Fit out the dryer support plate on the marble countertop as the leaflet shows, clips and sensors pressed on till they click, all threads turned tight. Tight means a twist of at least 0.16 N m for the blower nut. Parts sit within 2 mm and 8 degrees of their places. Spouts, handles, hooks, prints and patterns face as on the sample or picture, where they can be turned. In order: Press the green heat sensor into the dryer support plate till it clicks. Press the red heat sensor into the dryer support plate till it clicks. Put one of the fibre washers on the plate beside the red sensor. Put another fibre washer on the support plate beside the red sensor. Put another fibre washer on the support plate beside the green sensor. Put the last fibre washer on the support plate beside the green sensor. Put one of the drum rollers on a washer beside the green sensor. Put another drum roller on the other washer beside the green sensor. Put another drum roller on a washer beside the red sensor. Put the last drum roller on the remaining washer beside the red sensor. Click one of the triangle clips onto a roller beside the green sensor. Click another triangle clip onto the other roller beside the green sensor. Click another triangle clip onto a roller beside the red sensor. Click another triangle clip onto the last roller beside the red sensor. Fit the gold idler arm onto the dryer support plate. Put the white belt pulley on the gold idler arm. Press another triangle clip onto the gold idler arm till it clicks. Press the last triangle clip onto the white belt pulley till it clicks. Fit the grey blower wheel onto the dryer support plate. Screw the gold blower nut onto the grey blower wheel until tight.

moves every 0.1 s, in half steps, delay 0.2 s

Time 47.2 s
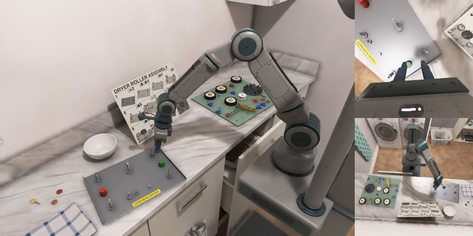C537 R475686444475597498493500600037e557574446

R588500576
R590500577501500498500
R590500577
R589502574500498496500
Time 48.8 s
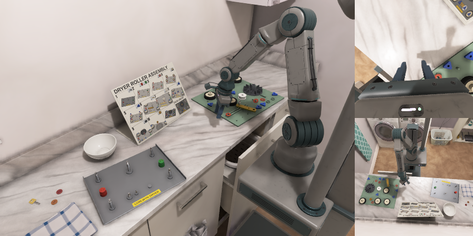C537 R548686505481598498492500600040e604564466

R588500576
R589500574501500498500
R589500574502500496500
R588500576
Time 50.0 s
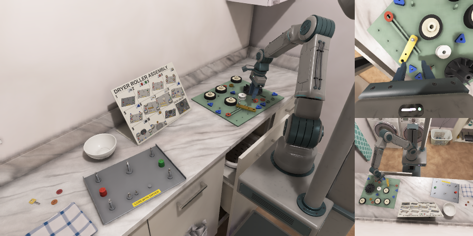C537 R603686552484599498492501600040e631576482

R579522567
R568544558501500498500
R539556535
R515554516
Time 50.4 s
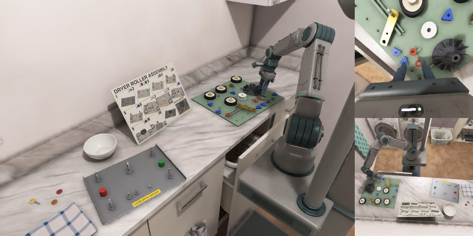C537 R618688565485599498492500600040e637585490

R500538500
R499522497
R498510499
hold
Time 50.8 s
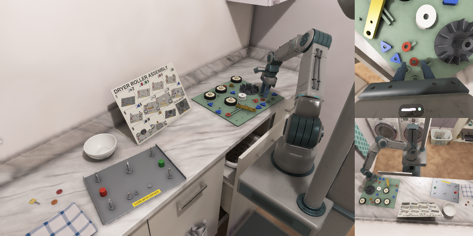C537 R624698569486599499492500600040e640593495

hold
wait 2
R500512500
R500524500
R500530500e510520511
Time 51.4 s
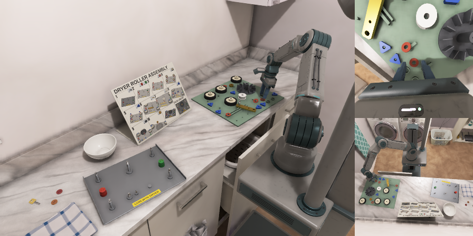C537 R623699569486599499492500600040e640593496

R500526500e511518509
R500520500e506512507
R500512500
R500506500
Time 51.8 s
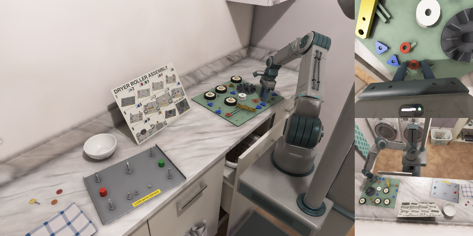C537 R624705569486599499492500600040e641596497

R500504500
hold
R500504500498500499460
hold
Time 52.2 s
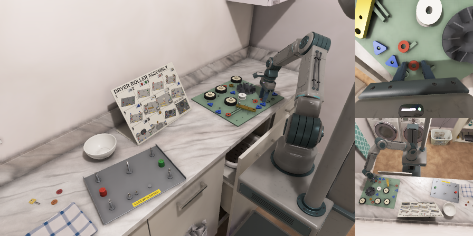C537 R624706569486599499492500600040e641597498

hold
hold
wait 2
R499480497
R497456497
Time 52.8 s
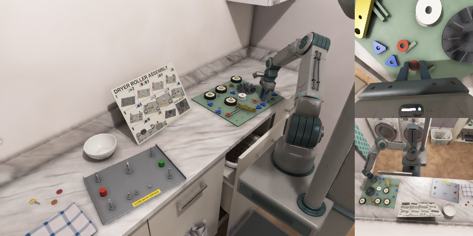C537 R624706569487599499492500600028e641597498

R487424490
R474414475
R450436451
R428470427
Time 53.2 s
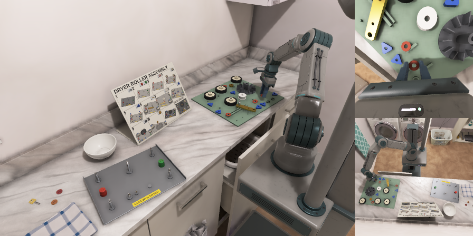C537 R622695568487599499492500600028e640593495

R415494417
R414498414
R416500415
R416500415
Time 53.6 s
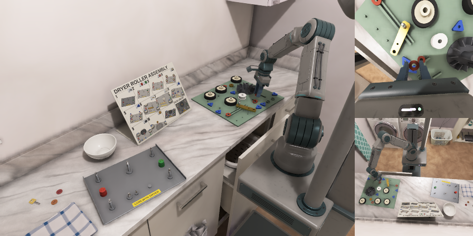C537 R607689554487599499492500600028e634580486

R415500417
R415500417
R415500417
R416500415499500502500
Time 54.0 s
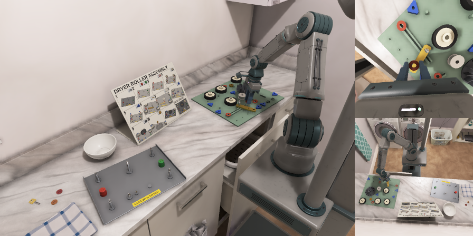C537 R592689539487599498492500600028e625572479

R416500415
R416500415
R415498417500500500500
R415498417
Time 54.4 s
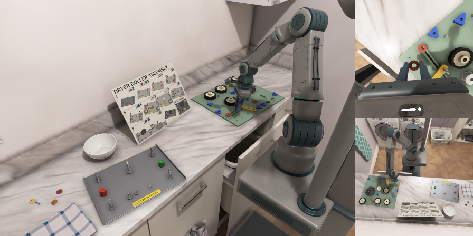C537 R573689519486599498492501600028e616566472

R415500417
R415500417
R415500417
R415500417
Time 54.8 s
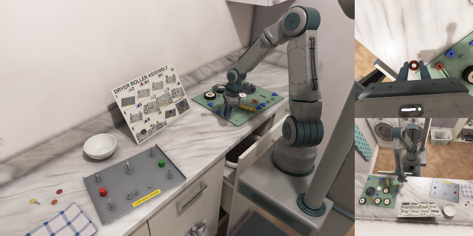C537 R555689502487599498492501600028e606563466

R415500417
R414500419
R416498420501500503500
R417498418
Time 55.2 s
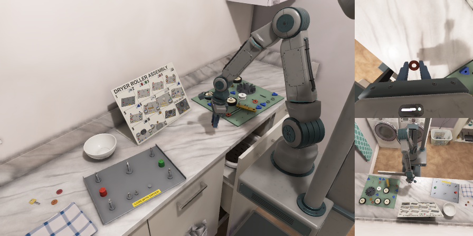C537 R540689487487599498492501600028e595562460

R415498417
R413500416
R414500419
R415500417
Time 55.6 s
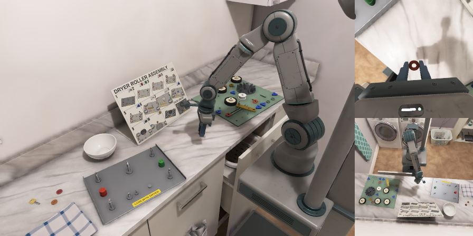C537 R520689468486599499492500600028e585563455

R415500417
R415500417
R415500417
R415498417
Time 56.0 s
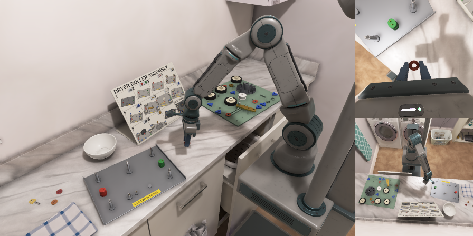C537 R503689451486599498492500600028e573566449

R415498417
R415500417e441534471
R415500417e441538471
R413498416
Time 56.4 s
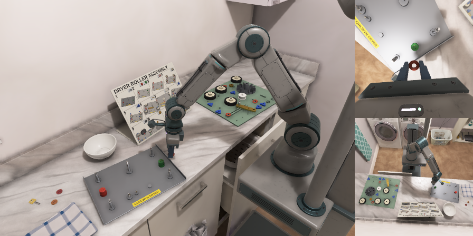C537 R488689436487599498492500600028e560571443

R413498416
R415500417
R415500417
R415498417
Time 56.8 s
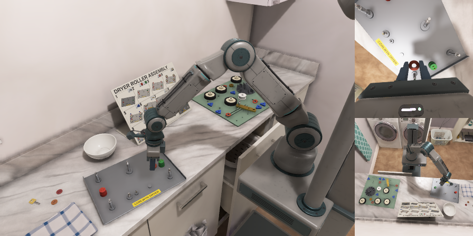C537 R468689416487599498492501600028e548579436

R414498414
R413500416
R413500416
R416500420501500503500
